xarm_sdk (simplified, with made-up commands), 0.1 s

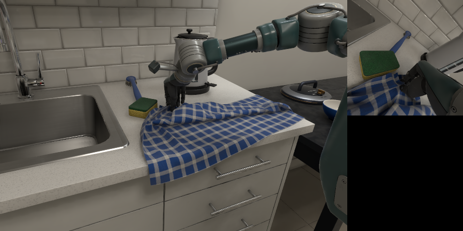R 654 65 16, 4 1 -100, 100 -9 4, 0, tips 14 36 124, 21 49 125, 4 49 125, -13 47 121, -28 49 110. Camera -32 380 354, 81 -39 -44, -41 -91 3
arm.set_servo_cartesian([653.7, 65.3, 15.5, 177.9, -0.5, 85.0])
arm.set_gripper_position(0)
arm.move_thumb(14.3, 35.6, 124.5)
arm.move_index(20.8, 49.2, 125.3)
arm.move_middle(3.7, 49.4, 124.8)
arm.move_ring(-12.6, 47.0, 121.1)
arm.move_little(-27.9, 48.8, 109.5)

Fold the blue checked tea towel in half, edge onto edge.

arm.set_servo_cartesian([654.0, 64.3, 10.9, 177.6, -0.6, 85.0])
arm.move_thumb(16.6, 55.1, 117.7)
arm.move_index(19.9, 39.5, 120.7)
arm.move_middle(4.1, 45.7, 123.1)
arm.move_ring(-12.6, 47.8, 121.1)
arm.move_little(-27.8, 49.6, 109.5)
